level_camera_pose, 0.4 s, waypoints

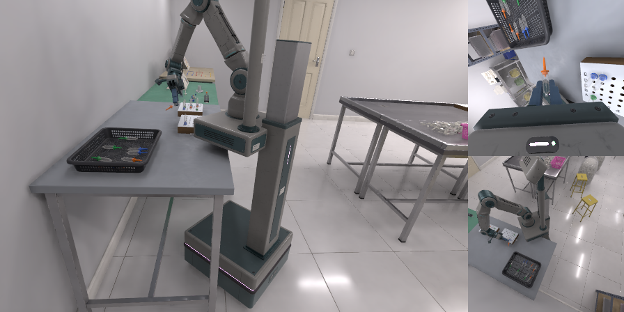R -260 301 1207, 19 66 -73, 13 72 68, 13. Base. Camera 465, 3 43 90, 100 -8 0
R435575552519566427513572568013 B500500500

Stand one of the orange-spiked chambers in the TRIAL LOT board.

R442573562522558422563552557009
